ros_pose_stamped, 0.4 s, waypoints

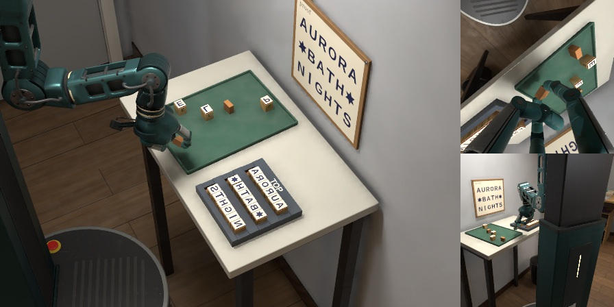R 329 5 69, 29 31 -91, 60 68 42, 32, tips 0 30 107, 18 11 157, -19 11 157. Base. Camera 391 -1190 1357, 4 67 -74, 100 -8 -2
pose: {position: {x: 0.3289, y: 0.0047, z: 0.0692}, orientation: {x: 0.347, y: 0.913, z: 0.200, w: 0.082}}
gripper: {position: 0.0322}
thumb: {thumb_x: 0.0000, thumb_y: 0.0296, thumb_z: 0.1065}
index: {index_x: 0.0184, index_y: 0.0106, index_z: 0.1575}
middle: {middle_x: -0.0192, middle_y: 0.0111, middle_z: 0.1571}
base: {forward: 0.0000, left: 0.0000, turn_left: 0.000}

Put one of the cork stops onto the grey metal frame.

pose: {position: {x: 0.3675, y: -0.0458, z: 0.0762}, orientation: {x: 0.095, y: 0.992, z: -0.075, w: 0.046}}
gripper: {position: 0.0171}
thumb: {thumb_x: 0.0000, thumb_y: 0.0296, thumb_z: 0.1069}
index: {index_x: 0.0072, index_y: 0.0041, index_z: 0.1532}
middle: {middle_x: -0.0080, middle_y: 0.0050, middle_z: 0.1530}
base: {forward: -0.0001, left: 0.0000, turn_left: 0.000}
